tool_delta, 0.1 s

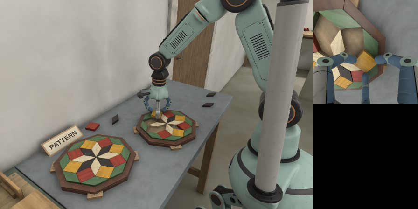R 19 490 786, -1 100 0, -2 0 100, 47, tips 0 -31 134, 27 15 133, -28 15 133. Base. Camera 525, 2 49 87, 100 -3 0

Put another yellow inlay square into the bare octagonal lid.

R499501505500500500485t500502499i496499499m504498499 B500500500
